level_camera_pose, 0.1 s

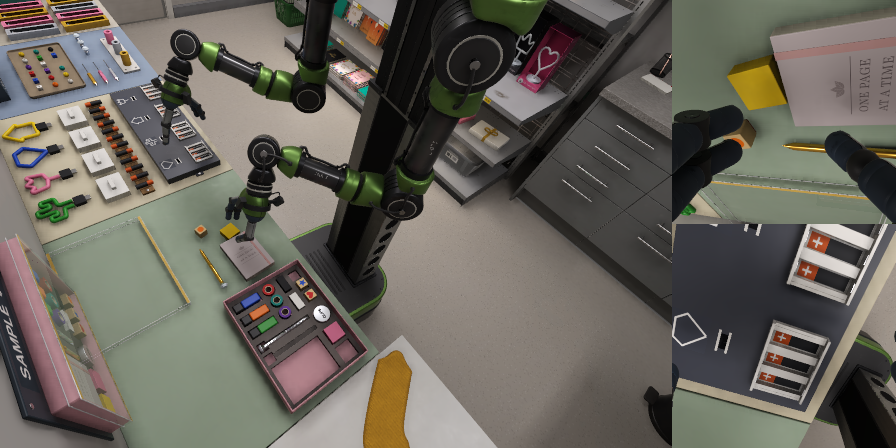R -342 772 869, 0 100 0, 45 0 89, 126, tips 0 -75 146, 12 74 147, -12 74 147. L -134 800 542, -41 91 -1, 38 16 -91, 50, tips 0 34 146, 12 -33 147, -12 -33 147. Base. Camera 1730, 13 80 58, 99 -16 0
R415693467500600500545500589126t500500500i500500500m500500500 L466700386459591499538516409050t500500500i500500500m500500500 B500500500

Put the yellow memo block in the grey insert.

L465701387481598501505502400050
